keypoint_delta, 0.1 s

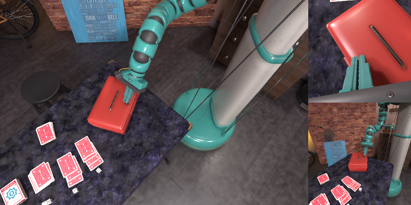R -135 722 394, -37 82 -44, -77 0 64, 1. Camera 835, -2 89 46, 100 2 0

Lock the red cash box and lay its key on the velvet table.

R501500498492499505500499500
